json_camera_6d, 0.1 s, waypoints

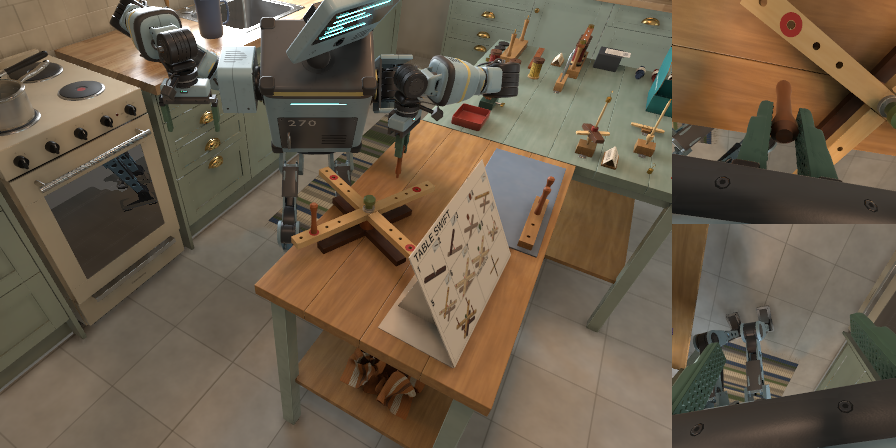R -374 -257 1163, -3 75 67, -100 1 -6, 110. L 187 -211 1275, -2 75 66, -55 54 -64, 20. Base. Camera 1661, 3 -75 -67
{"right": {"position": [-0.374, -0.257, 1.163], "rotation": [0.055, 0.666, -0.744, -0.998, 0.014, -0.062], "gripper": 0.110}, "left": {"position": [0.187, -0.211, 1.275], "rotation": [0.836, 0.375, -0.401, -0.549, 0.544, -0.635], "gripper": 0.020}, "base": [0.000, 0.000, 0.000]}

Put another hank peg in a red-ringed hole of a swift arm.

{"right": {"position": [-0.374, -0.257, 1.163], "rotation": [0.055, 0.666, -0.744, -0.998, 0.015, -0.061], "gripper": 0.110}, "left": {"position": [0.131, -0.215, 1.277], "rotation": [0.761, 0.447, -0.469, -0.648, 0.493, -0.581], "gripper": 0.018}, "base": [0.000, 0.000, 0.000]}
